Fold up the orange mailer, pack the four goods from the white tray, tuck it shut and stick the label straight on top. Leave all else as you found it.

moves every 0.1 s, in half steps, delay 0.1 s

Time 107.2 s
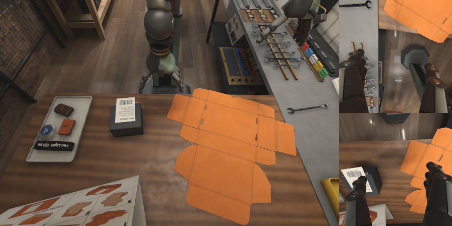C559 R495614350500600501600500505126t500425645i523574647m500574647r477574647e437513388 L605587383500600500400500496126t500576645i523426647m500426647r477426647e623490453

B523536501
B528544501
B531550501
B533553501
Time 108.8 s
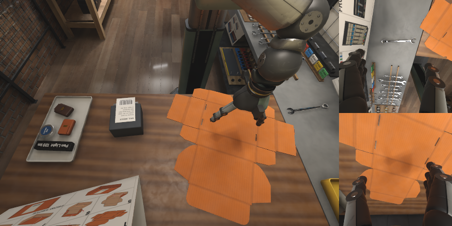C559 R557614315500600501600500505126t500425645i523574647m500574647r477574647e498513353 L666587350499600500400499495126t500576645i523426647m500426647r477426647e684490420

hold
hold
hold
hold
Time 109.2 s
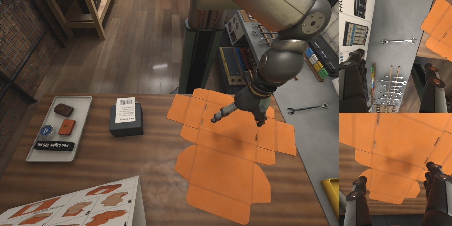C559 R558614315500600501600500506126t500425645i523574647m500574647r477574647e499513352 L668588349499600500400499495126t500576645i523426647m500426647r477426647e684490420

R495498504 L495496504
L499498503500498500500
L505500502499494503500
L510498502497490503500
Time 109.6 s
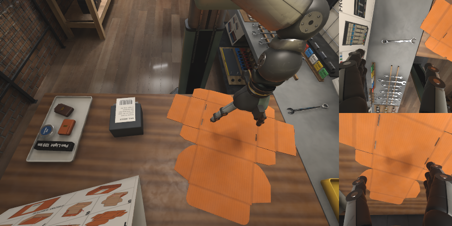C559 R558614315500600501600500505126t500425645i523574647m500574647r477574647e499513352 L667587350499600500400499494126t500576645i523426647m500426647r477426647e684490420

L515498504498482505500
L520498506497476508500e511510515
L526500508495470509500e514512522
L528502509496464511500e519520527
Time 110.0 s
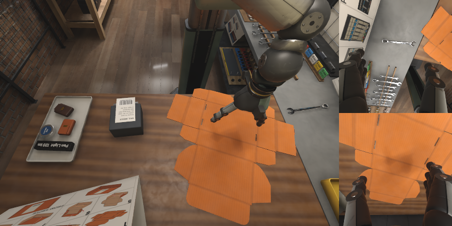C559 R558614315500600501600500505126t500425645i523574647m500574647r477574647e499513352 L672587350494600497402494480126t500576645i523426647m500426647r477426647e687493423

L533506509496458515500e522528530
L535510509496452520500e524534533
L533516509497448523500e526540532
L531522510500446524500e527548532
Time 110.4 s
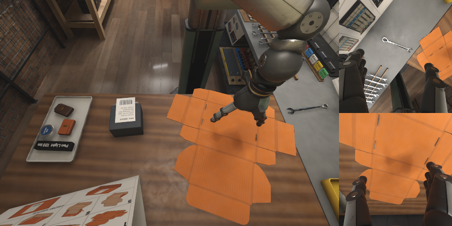C559 R558614315500600501600500505126t500425645i523574647m500574647r477574647e499513352 L679590351483598491416481449126t500576645i523426647m500426647r477426647e692499431

L526530510502444528500e527558532
L521538508503442531500e527566530
L514544502505442535500e524572524
L504552498509442540500
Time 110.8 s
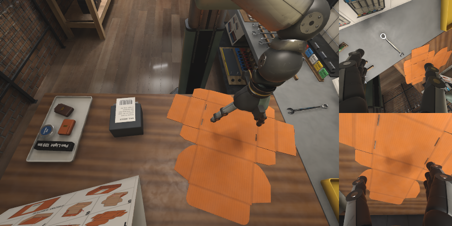C559 R558614315500600501600500505126t500425645i523574647m500574647r477574647e499513352 L685597352467593482452467419126t500576645i523426647m500426647r477426647e698511439

L489558494513444543500
L476562487515446544500e513590501
L462564480520450544500e510598489
L445566470523454547500
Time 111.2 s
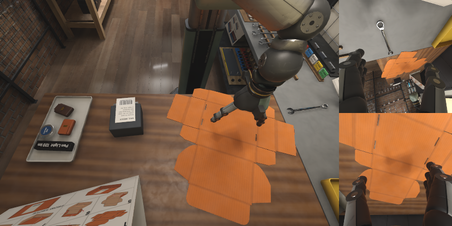C559 R558614315500600501600500505126t500425645i523574647m500574647r477574647e499513352 L684608350450582474495467406126t500576645i523426647m500426647r477426647e702529442

L430564461528460547500e495596460
L417562456531464545500e490596449
L404550447532470542500e485584437
L395546447537476538500e475574426
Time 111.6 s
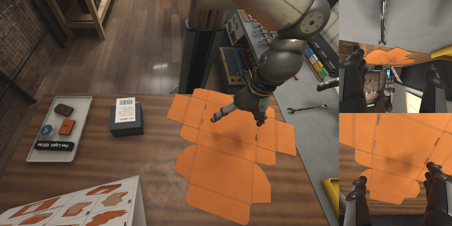C559 R558614315500600501600500505126t500425645i523574647m500574647r477574647e499513352 L670622341432567470533492406126t500576645i523426647m500426647r477426647e702549434

L388534441537482534500e468562415
L381528440540486530500e461548408
L381518442540488526500e457536405
L380510444540492519500e453522401
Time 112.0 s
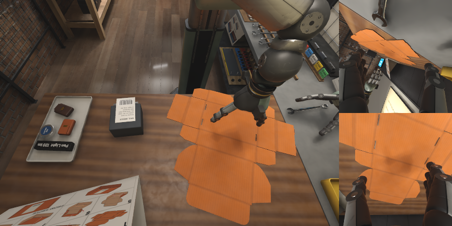C559 R558614315500600501600500505126t500425645i523574647m500574647r477574647e499513352 L642632327418553479544534417126t500576645i523426647m500426647r477426647e696563417

L385502449538496511500e448508400
L393494452537498505500e445496402
L401490455537498499500e441484404
L411488459534498493500e438476412
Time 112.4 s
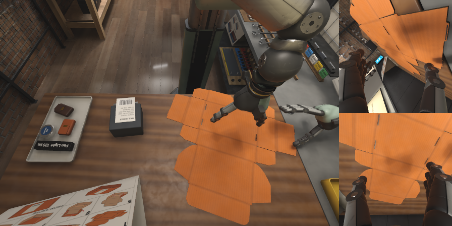C559 R558614315500600501600500505126t500425645i523574647m500574647r477574647e499513352 L618633315414550492542561432126t500576645i523426647m500426647r477426647e685565396

L426486463529498487500e440464420
L441484465525498482500e440456426
L455482468521496479500e442452434
L468482468520496476500e438450440
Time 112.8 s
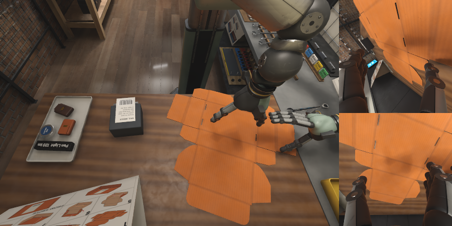C559 R558614315500600501600500505126t500425645i523574647m500574647r477574647e499513352 L603630306419558502549570448126t500576645i523426647m500426647r477426647e673557379

L482482469514496474500e441450448
L493482470512494473500e445452457
L503480472508492474500e454452466
L508478474506492475500
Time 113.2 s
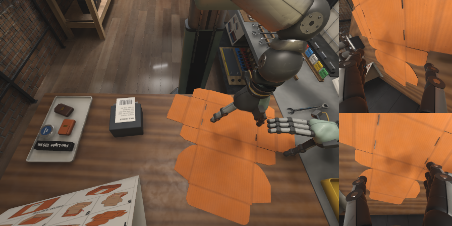C559 R558614315500600501600500505126t500425645i523574647m500574647r477574647e499513353 L600627299431572507563565458126t500576645i523426647m500426647r477426647e662546368

L512476477505492476500
L511478480502494479500
L512480483501494482500e469468485
L509482487500494485500
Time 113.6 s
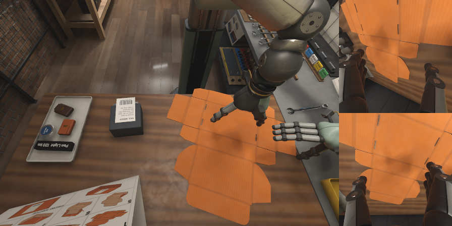C559 R558614315500600501600500505126t500425645i523574647m500574647r477574647e499513352 L603623294443582506575555464126t500576645i523426647m500426647r477426647e655538364

L508484490500496489500
L503490497499498494500
hold
L499496503
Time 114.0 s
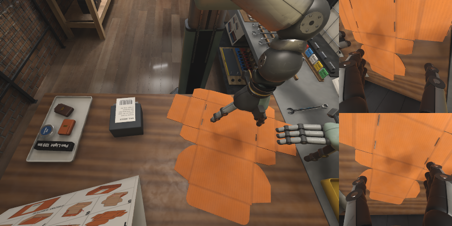C559 R558614315500600501600500505126t500425645i523574647m500574647r477574647e499513353 L605620291448586504580550466126t500576645i523426647m500426647r477426647e652534363

hold
L499498503
hold
R482500504499502494500t500503500i500496500m500496500r500496500 L498506505t500496500i500504500m500504500r500504500
R459504507498504486500t500507500i500493500m500493500r500493500 L498516505t500493500i500508500m500508500r500507500
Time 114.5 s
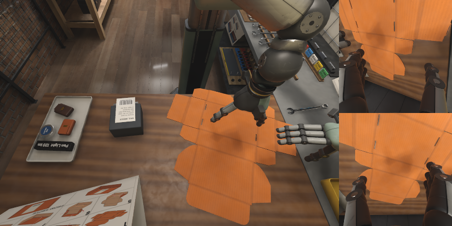C559 R558614315500600501600500505126t500425645i523574647m500574647r477574647e499513353 L605620291448586504580550466126t500576645i523426647m500426647r477426647e652533363

R433508513498508477500t500510500i500490500m500490500r500490500 L495522504t500490500i500510500m500510500r500510500
R415508516497512469500t500510500i500490500m500490500r500490500 L495522502t500489500i500510500m500510500r500510500
R401510518493516466500t500509500i500490500m500490500r500490500e334528544 L495522504t500491500i500510500m500510500r500510500
R392514523488522464500t500507499i500490499m500490499r500490499 L498524505t500493500i500510500m500510500r500511500
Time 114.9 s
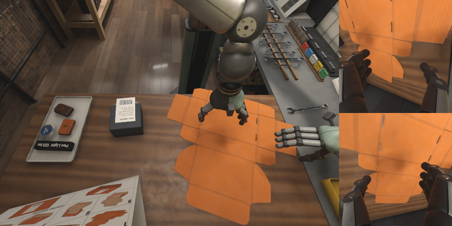C559 R543616317519598498598481498108t500436646i523561647m500561647r477561647e475516355 L605626291448586505580550466108t500564645i523439647m500439647r477438647e651536362

R393514524484526465500t500506499i500489499m500489499r500489499 L500524504t500494500i500511500m500511500r500511500
R393516524482528469500t500506500i500489500m500489500r500489500 L500524504t500494500i500511500m500511500r500511500
R408532520482526475500t500507499i500489500m500489500r500489500 L500524504t500493500i500511500m500511500r500511500
R432556515487520482500t500508499i500489500m500489500r500489500e429552571 L500524504t500492499i500511500m500511500r500511500
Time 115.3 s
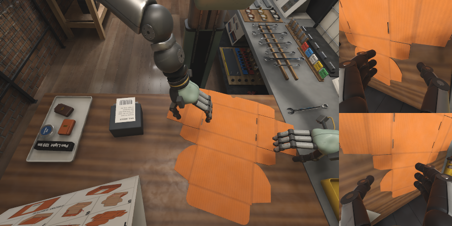C559 R523619321538591482590459485090t500442645i523550646m500550646r477550646e438526374 L605631291449586504580550466090t500558646i523450647m500450647r477450647e650540362

R464566508493512490500t500509500i500489500m500489500r500489500e472540530 L503520503t500491499i500512500m500512500r500511500
R488560503t500510500i500488500m500488500r500488500e495528502 L505516502502500499500t500491500i500512500m500512500r500512500
R499550503t500510500i500488500m500488500r500488500e508520488 L503516503t500490500i500512500m500512500r500512500
R503538501t500510500i500488500m500488500r500488500e508520488 L499514503t500490500i500512500m500512500r500512500
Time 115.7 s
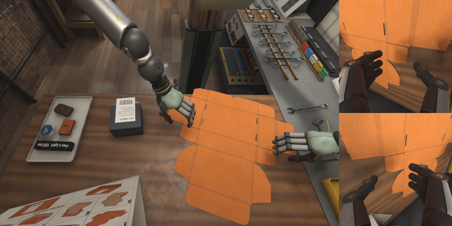C559 R513633322544586473584450479065t500452645i523535646m500535646r477535646e428535384 L605636292449586505580550466065t500548645i523465647m500465647r477465647e648543361

R501524502t500510500i500488500m500488500r500488500e505512491 L500508504t500490500i500512500m500512500r500512500
Rt500511500i500488500m500488500r500488500 Lt500490500i500512500m500512500r500512500
Rt500512500i500495500m500495500r500495500 Lt500489500i500506500m500506500r500506500
Rt500512500i500495500m500495500r500495500 L502500504t500488500i500504500m500504500r500505500
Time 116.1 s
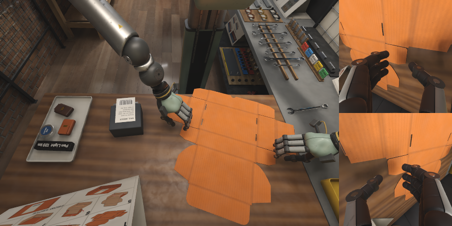C559 R513638322544586473584450479040t500464645i523521647m500521647r477521647e429538382 L605637292449586505580549466040t500537645i523479647m500479647r477479647e648544361

Rt500512500i500498500m500498500r500498500 Lt500488500
R501498502i500499500m500499500r500499500 Lt500488500
Rt500508498i500495499m500495499r500495499 L500498504t500495499i500503499m500503499r500503499
R502496504t500501500i500499500m500499500r500499500 L501496508t500488496i500507498m500507498r500507498
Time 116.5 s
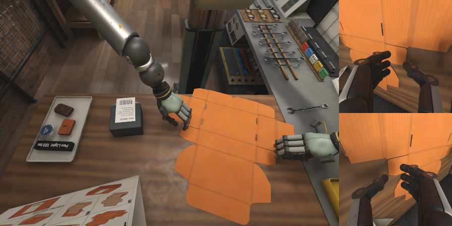C559 R513638322544586473584450479026t500475645i523519647m500519647r477519647e429538382 L605638292449586505580549466027t500525645i523481647m500481647r477482647e647544361

Rt500503500 Lt500497500i500501500m500501500r500499500
Rt500506498i500498499m500498499r500498499 Lt500496499i500501500m500501500r500501500
Rt500514495i500493498m500493498r500493498 Lt500501502i500497501m500497501r500496501
R501498502t500501500i500501500m500501500r500501500 Lt500501501r500498500
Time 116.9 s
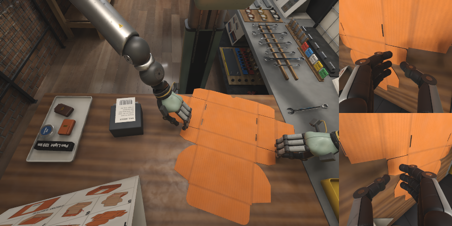C559 R513637323544586473584450479018t500481644i523516646m500516646r477516646e429538382 L605637292449586505580549466017t500519644i523484646m500484646r477484646e648544361

R501502502t500501500i500501500m500501500r500501500 L501502502
R503516503t500495503i500505501m500505501r500505501 L504516500r500499500
R503528503i500503501m500503501r500503501 L506528499498498501500
R503528503 L506528499
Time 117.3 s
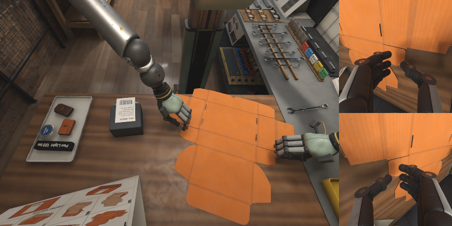C559 R513639323544586473584450479015t500483643i523516646m500516646r477516646e429538382 L605639292449586505580549466019t500520645i523483647m500483647r477482646e647545361

R503522501 L506522499
R501518502 L503516501
R501510502 L502510504
R502504504
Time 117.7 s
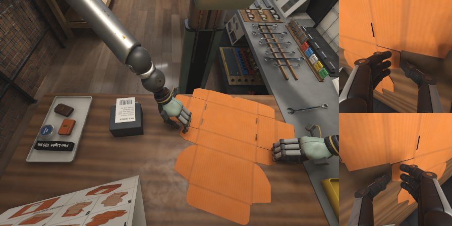C559 R514645323544586473584450479019t500481645i523518646m500518646r477518646e431541380 L607645291449586504580549466019t500519645i523483647m500483647r477482646e646549361

R501500502498500501500
hold
hold
R501502502 L502504504
R501506502 L502508504t500502501
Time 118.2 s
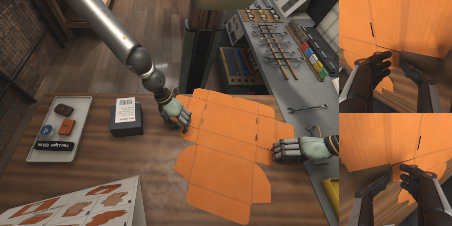C559 R514645323544586472584450479019t500481645i523518646m500518646r477518646e431542380 L607645291449586504580549466018t500518645i523483647m500483647r477482646e645549361

Rt500499500 Lt500503501
Lt500505501
Rt500497501 Lt500505502
Lt500506502
Rt500496502
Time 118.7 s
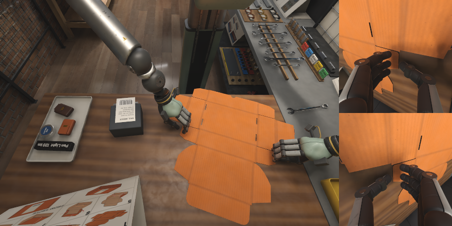C559 R514646323543586472584451480017t500483644i523518646m500518646r477518646e431542380 L607645291449586504580549466017t500517644i523483647m500483647r477482646e645549361

R503498503t500495502 L498500505t500507502
R503494503 L498496505t500508503
R505498502t500495502 L496498506
R509502500 L494502505
R514502498 L486502508t500506502
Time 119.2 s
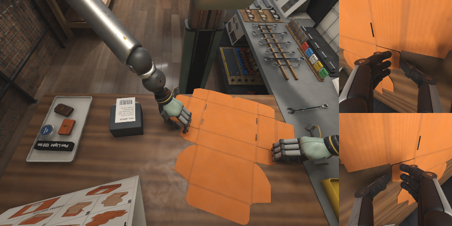C559 R514645323544586472584451479020t500480645i523518646m500518646r477518646e431542380 L607645291449586504580549466019t500519645i523483647m500483647r477482646e645549361

R522502495 L478504510
R522502495t500497501e519496478 L478504510
R520502495e516498482 L481504511
Re508500490 L487504510
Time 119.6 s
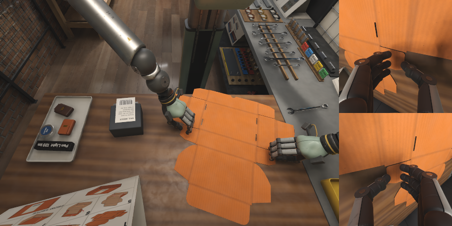C559 R517645322543586472584451480020t500480645i523518646m500518646r477518646e434542377 L604645292449586504580549466021t500521645i523483647m500483647r477482646e646549361

Lt500502501
Lt500500501
Rt500501500 Lt500499500
Lt500498500
R508504499t500502500 Lt500497500
R510496498t500502500 L493500508t500497500
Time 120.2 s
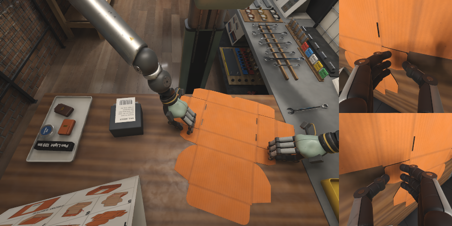C559 R518645321543586473585451479022t500478645i523518646m500518646r477518646e434541376 L603644292450586503581548466023t500524646i523483647m500483647r477482646e646548361

R511486500 L493494508t500496500
R513478499t500504499 L493484508t500495499
R511472500t500506499 L493476508t500493498
R513468499t500508498 L491470509t500491498
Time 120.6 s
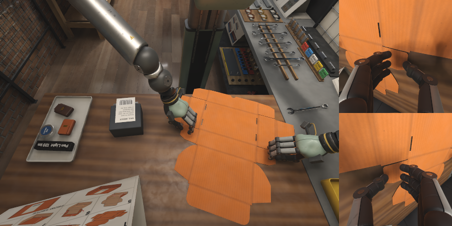C559 R519644321543586473585451479025t500475646i523518646m500518646r477518646e434540376 L602644292450586504581548466025t500525647i523483647m500483647r477482646e647547361

R513468499t500509498 L487470510t500490497
R514470498t500510497 L484472509t500489497
R514474498t500511497 L484476509t500489497
R513484499t500511497 Lt500489497
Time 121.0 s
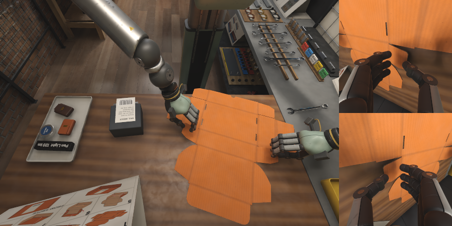C559 R520638321543586473585451479025t500475646i523518646m500518646r477518646e434538377 L602638293450586503581548466024t500524646i523483647m500483647r477482646e650544362

Rt500511497 L490496507t500489497
hold
Lt500491497
R509500500
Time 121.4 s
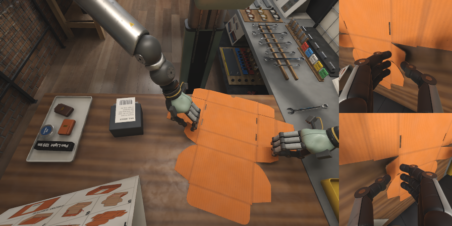C559 R521635321542586473585452479019t500481645i523518646m500518646r477518646e434537377 L601635293450586503581548466020t500520645i523483647m500483647r477482646e650542362

hold
hold
Rt500505499 Lt500494499
Rt500503500i500499500m500499500r500499500 Lt500497500i500502500m500502500r500501500
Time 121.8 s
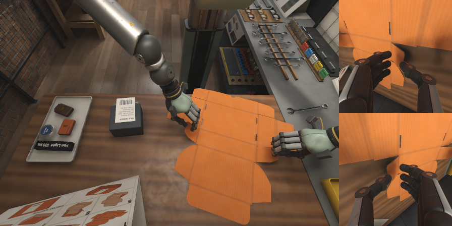C559 R520635320542586473585452479017t500483644i523518646m500518646r477518646e434537377 L601635293450586503581548466017t500518644i523483647m500483647r477482646e650542362

R509496500t500504501i500495500m500495500r500495500 L491500509t500497501i500505500m500505500r500505500
R511492500t500503501 L490496507i500505500m500505500
R514488498t500505500i500495500m500495500r500495500 L486492508i500505500m500505500r500505500
R518486496t500506499i500495500m500495500r500495500 L481488511501500502500t500494500i500506500m500506500r500505500
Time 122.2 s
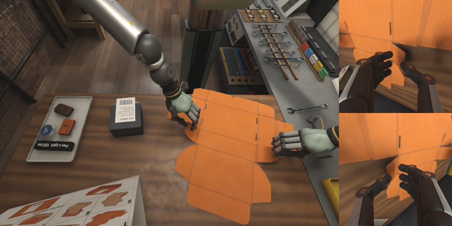C559 R521634320543586473585451479015t500482645i523515647m500515647r477515647e434536377 L601634293450586504581549466015t500519645i523486647m500486647r477485647e650542362

R524486496501500502500t500507499i500495500m500495500r500495500 L474488512498500496500t500493499i500506500m500506500r500505500
R528488494504502509500i500495500m500495500r500495500 L471490513498500490500t500493499i500506500m500506500r500505500
R532492492505502515500t500505500i500495500m500495500r500495500e555476451 L465496516496498486500t500493499i500505500m500505500r500505500
R535498491508502518500t500504500i500495500m500495500r500495500 L462500517496498482500t500494500r500505500e481482491
